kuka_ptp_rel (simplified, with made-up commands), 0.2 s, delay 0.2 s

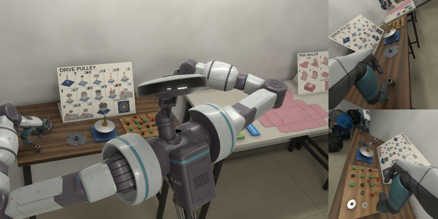R joints 127 88 -101 118 100 -51 -19, 598 -401 162, 2 0 -100, 71 70 1, 21, tips 24 30 133, 25 87 135, 8 54 93. L joints 72 51 -38 95 92 -76 -47, 724 264 68, 1 -5 -100, -25 97 -5, 17, tips 24 -32 134, 26 -84 135, 8 -54 93. Torso joints 423. Camera -622 759 1326, 58 -57 -59, -62 -77 13

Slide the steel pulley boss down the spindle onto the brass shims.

R: PTP_REL {A1 0.00, A2 0.10, A3 0.02, A4 0.06, A5 0.03, A6 0.00, A7 -0.06}
R: GRIP(20.8)
L: PTP_REL {A1 -0.30, A2 0.04, A3 0.00, A4 0.00, A5 -0.08, A6 0.24, A7 -0.21}
